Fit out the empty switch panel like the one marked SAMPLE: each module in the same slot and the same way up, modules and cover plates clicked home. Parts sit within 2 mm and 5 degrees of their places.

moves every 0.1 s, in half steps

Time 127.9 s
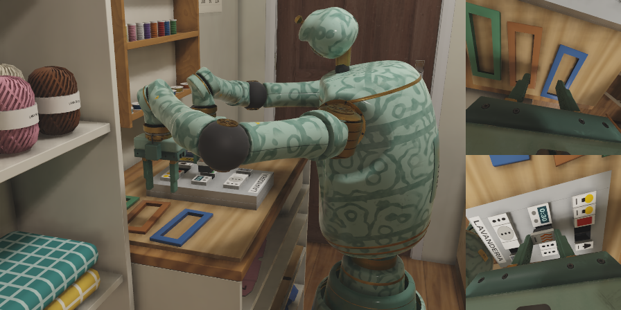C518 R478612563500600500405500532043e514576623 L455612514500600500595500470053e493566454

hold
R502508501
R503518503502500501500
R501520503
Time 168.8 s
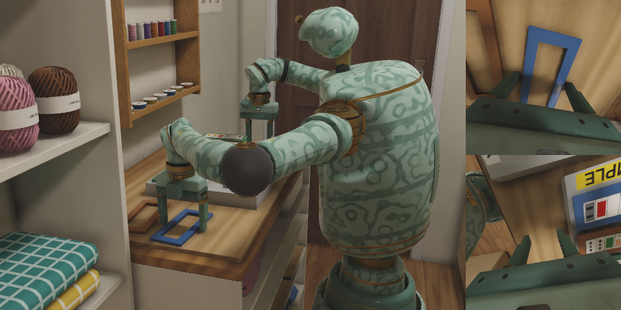C518 R518612609500600500405500530052e543564677 L468632505500600500592500462088e503574443

L500500500500500500460
L500500500500500500490
L500496500500500500490
L500480500500500500490
L500460500
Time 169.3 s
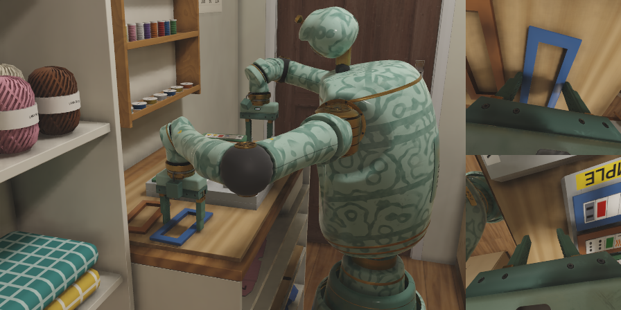C518 R518612609500600500405500530052e543564677 L468631506500600500592500462079e503573443

L503444499
L504438502
L510448513
L520464530500498500500
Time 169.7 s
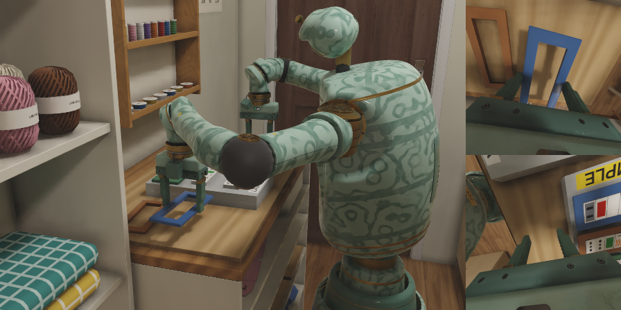C518 R518612609500600500405500530052e543564677 L469619507500600500592500462079e503570443

L535476555
L546482575500496500500e461476540
L556486587e454472552
L562490594501496498500e449468567
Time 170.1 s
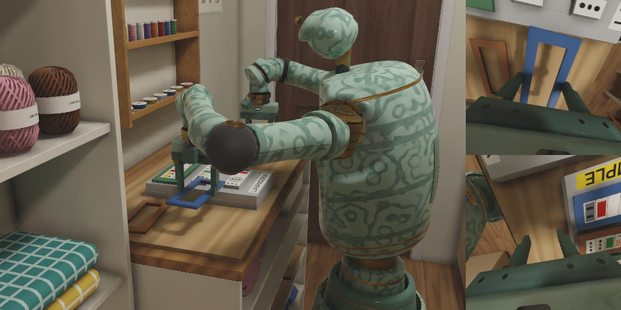C518 R518612609500600500405500530052e542564677 L477615521499600499593500464079e495565451

L564494598501496498500e446472579
L564500598503496499500
L564504600503496499500
L563506597503496499500
